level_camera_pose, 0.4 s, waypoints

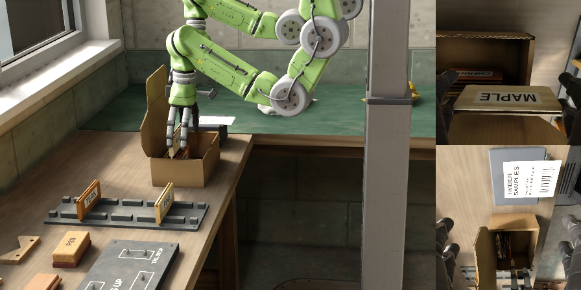R -92 529 2012, -5 97 -25, 98 0 -19, 126, tips 18 -74 147, 18 74 147, -18 74 147, -18 -74 147. L -122 605 1720, -8 100 1, -19 -1 -98, 121, tips 18 69 147, 18 -69 147, -18 -71 146, -18 71 146. Base. Camera 745, -2 35 94, 100 5 0
R477632753495597475598500481126t500500500i500500500m500500500r500500500 L469651680492600501481499402121t500500500i500500500m500500500r500500500 B500500500

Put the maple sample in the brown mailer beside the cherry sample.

L474652697492600502480500402121m500514504r500486504
